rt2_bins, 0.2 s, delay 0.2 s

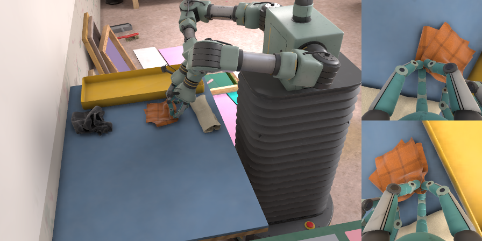R 490 -164 31, 44 0 -90, -77 -51 -37, 3, tips 0 -12 146, 4 3 147, -11 6 144. L 491 -59 31, 43 0 -90, 79 -48 38, 3, tips 0 13 146, 4 -2 147, -11 -5 146. Base. Camera 619 1151 961, -10 -78 -62, -98 16 -5

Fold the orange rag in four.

0 127 128 127 128 129 128 247 128 128 128 128 128 128 128 128 128 127 128 127 128 128 128 238 128 128 128 128 128 128 128 128 128 128 128 128
